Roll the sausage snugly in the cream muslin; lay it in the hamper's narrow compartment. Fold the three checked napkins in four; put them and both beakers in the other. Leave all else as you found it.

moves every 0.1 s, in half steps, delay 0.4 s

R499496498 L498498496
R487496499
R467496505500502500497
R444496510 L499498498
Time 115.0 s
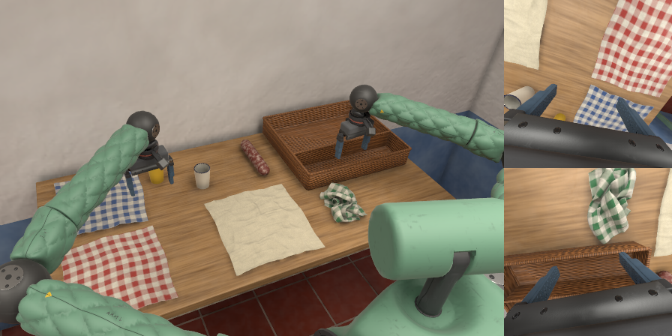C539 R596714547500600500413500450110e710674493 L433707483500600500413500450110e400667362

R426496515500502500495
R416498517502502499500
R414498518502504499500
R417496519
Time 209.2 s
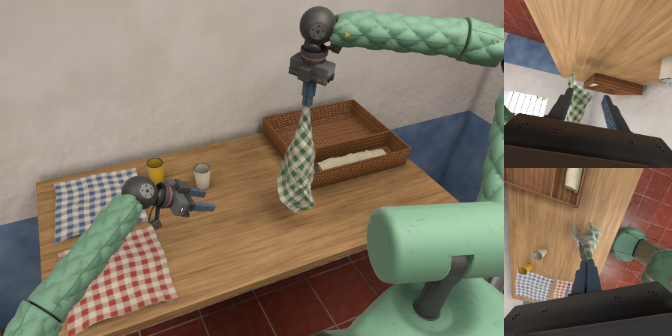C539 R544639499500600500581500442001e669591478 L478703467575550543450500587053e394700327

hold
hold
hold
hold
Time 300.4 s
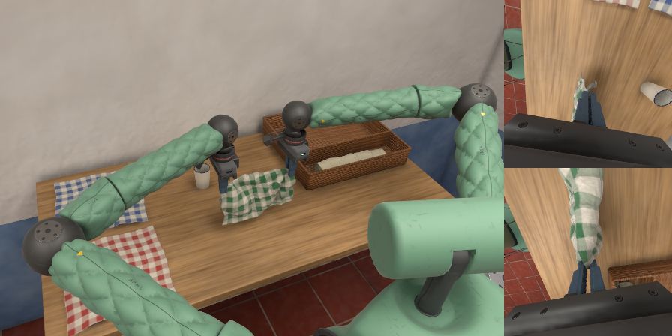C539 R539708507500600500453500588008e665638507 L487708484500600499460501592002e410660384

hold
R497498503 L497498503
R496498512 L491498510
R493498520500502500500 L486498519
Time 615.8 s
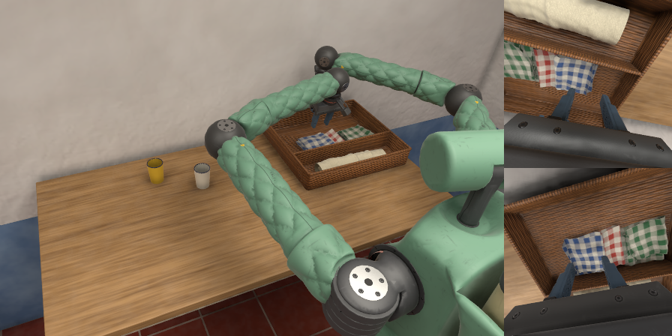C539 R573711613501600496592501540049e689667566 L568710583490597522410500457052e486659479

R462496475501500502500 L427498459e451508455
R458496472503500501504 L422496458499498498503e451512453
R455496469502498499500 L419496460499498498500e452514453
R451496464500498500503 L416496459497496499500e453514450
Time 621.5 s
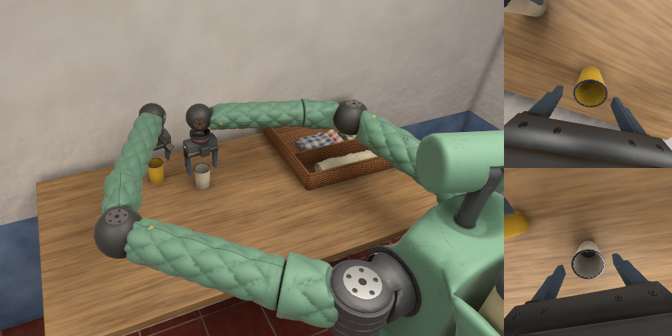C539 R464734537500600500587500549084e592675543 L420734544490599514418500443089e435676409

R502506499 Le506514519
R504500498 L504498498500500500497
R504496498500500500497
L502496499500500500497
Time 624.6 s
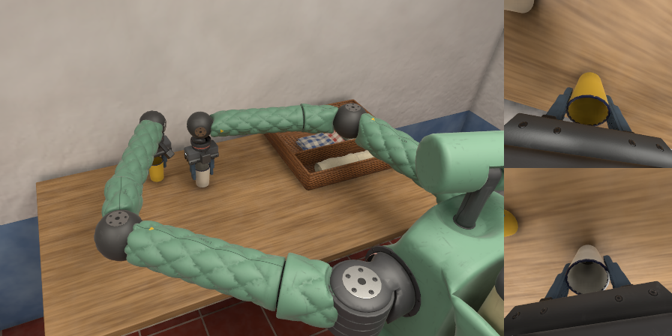C539 R464736537499600500587500549057e592677543 L420736544490599514418500443056e435677409

R525450514 L515448505e507486523
R532448519 L521448509e509484527
R537450526 L524448512501502502500e510488529
R540456529498502501500 L527456513e510494530
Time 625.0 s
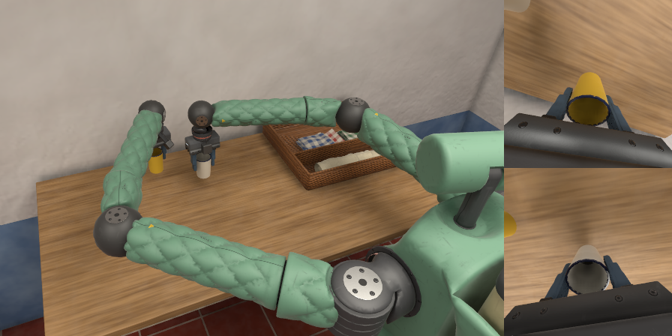C539 R466726538499600500587500549057e594671544 L421726544490599514418500443056e436673410

R543462532 L528462515e511494532
R545470531 L534470519500502500500e513492536
R549478536 L539478521
R556484542499502498500 L547482526500504500500
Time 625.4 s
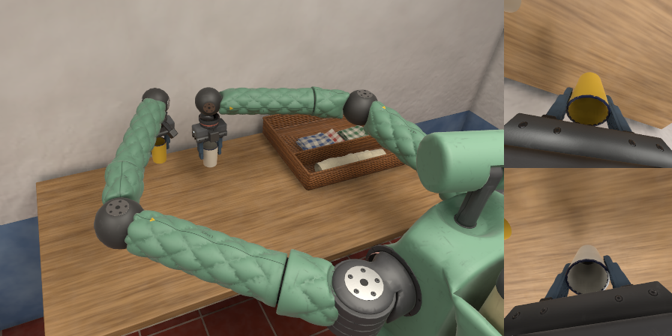C539 R473717544499600500588501548057e601666548 L426716547490598514417500444056e436669412

R562482552 L558482535500504500500
R569484558500502500500 L571484542500504500500
R574486565 L577486546500504500500e527498565
R580488569500502500500 L586486551500504500500
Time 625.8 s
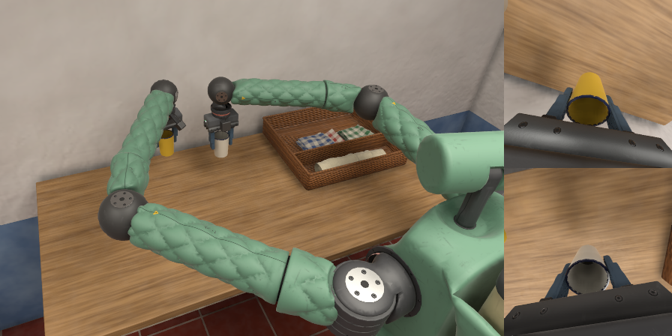C539 R483712552499600500588501547057e611664553 L433712551490598514416500445056e438666416

R582488572 L587486555500504500500
R584488574 L593490557500504500500
R582490572500502500500 L590492556500504500500e542502582
R582492572 L591492558500504500500e547500582
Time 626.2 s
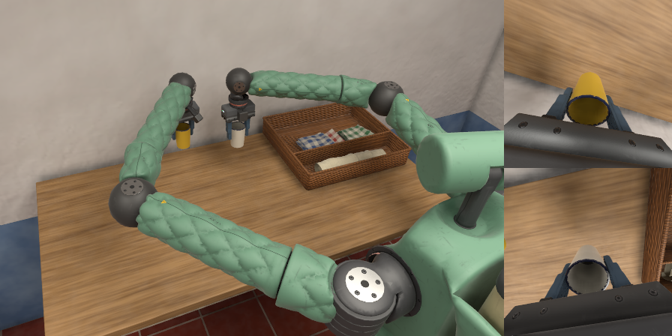C539 R499710565499600499589501546057e626664560 L449710561491598515415500448056e443665427

R581494571 L587490555500504500500e549502582
R581496571502502499500 L589494554500504500500e552506578
R579494567 L585494554502504499500e553506576
R580496569500502500500 L587496555e557506576
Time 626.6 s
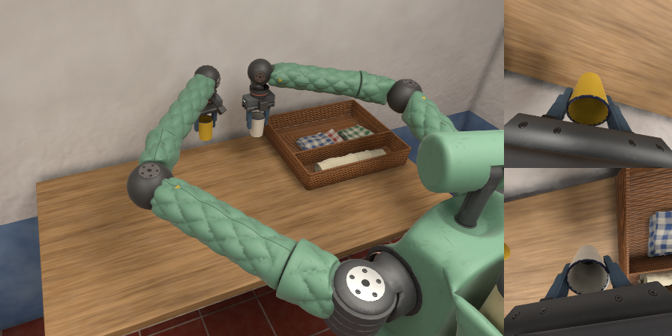C539 R516709581499600499589501545057e642664564 L468708574491599514413499450056e450663441

R582494572500502500500 L589496554501504502500
R585498575 L593498557
R583498572500502500500 L592500555500502500500
R581498571 L590498556502504499500e575508577
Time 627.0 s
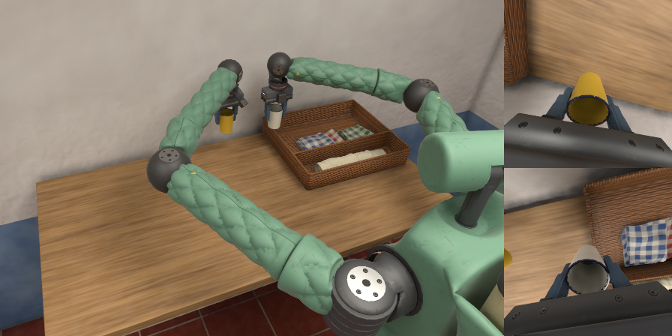C539 R533708596499600500590501544057e657664566 L487708586492599515412500452056e460662454

R577498568 L587496555502504499500e578508574
R574498565502502499500 L582496553e582508574
R572498564 L581500549500504500500
R566500555 L572498544
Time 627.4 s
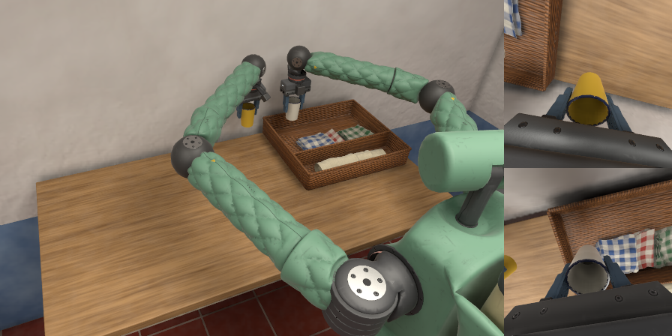C539 R552709613499600500590501543057e671666567 L507709598492599515411499455056e473662469

R558498547500502500500 L566500540
R553500541 L562502535502502499500
R549502536 L559504532502504499500e574514549
R546508533499502498500 L552508531e575510547
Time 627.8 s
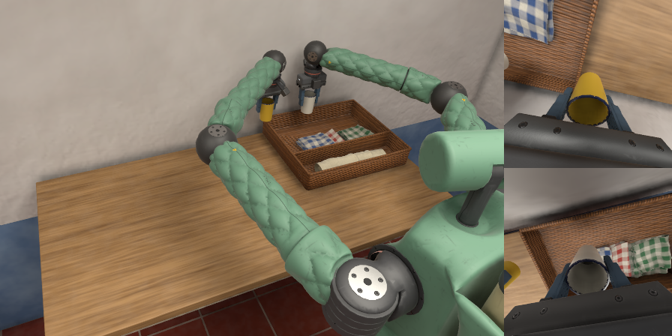C539 R568710626499600500591501542057e680666567 L524709610492599515410499457056e488662480

R547514535497504499500e500510500 L550512531500502500500
R541524531494506500500 L542520528
R530528525 L530526520
R517536515 L515532509
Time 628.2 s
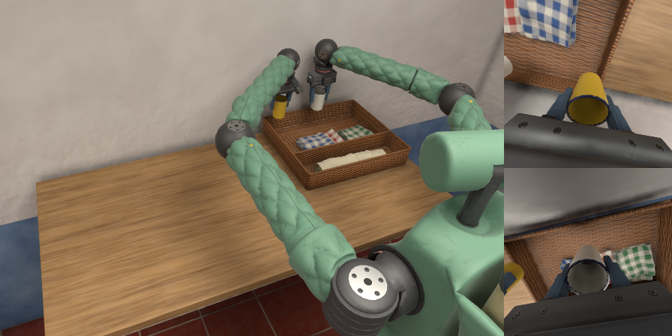C539 R578710634500600503591499542057e686667566 L537710617493599515409500458056e500663488

R507546506 L503540501502502499500
R500558500 L499548498
R498560496 L498550496
R498554496 L498544496
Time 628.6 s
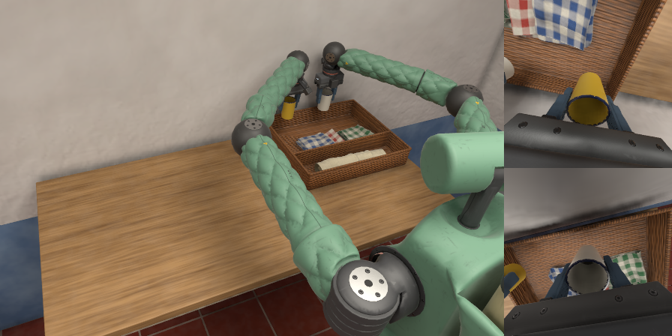C539 R585715639498600507591498541057e692669565 L544716622493599515409499459056e508666493

R498538496 L498530496
R499526498 L499516498
hold
R500494496499500498500 L501484493
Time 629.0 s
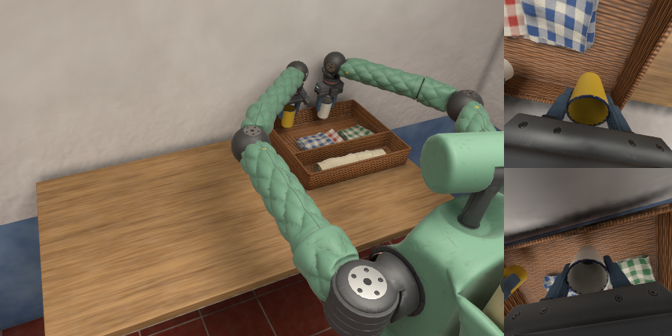C539 R585726639497600507592500540057e693674565 L544727622493598516408500460056e507673493

hold
L500490494
R498494494495498498500
R498496496
